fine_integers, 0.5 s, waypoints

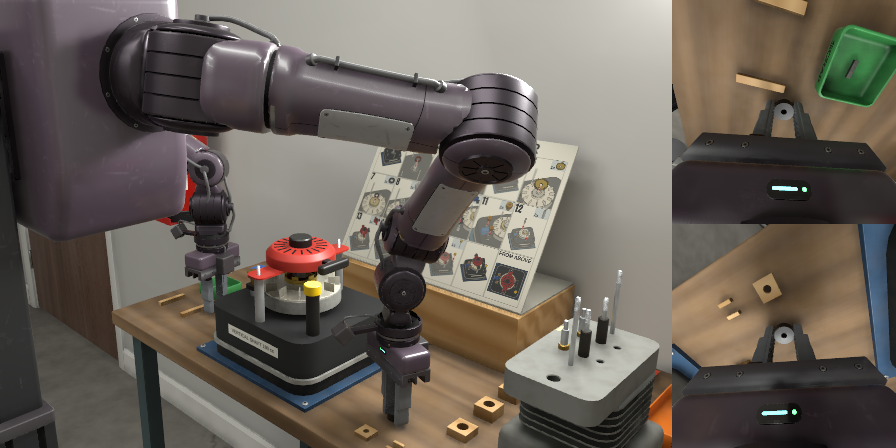R 376 -256 18, 0 0 -100, 36 93 0, 25. L 421 259 17, 0 0 -100, 99 16 -1, 25. Base. Camera -332 -818 598, 68 66 -30, 70 -72 0
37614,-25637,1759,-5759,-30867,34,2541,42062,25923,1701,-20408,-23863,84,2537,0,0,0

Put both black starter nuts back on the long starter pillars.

37631,-25751,4113,-5623,-30908,-18,1361,42049,25946,4149,-20360,-23903,94,1428,3,-8,-3
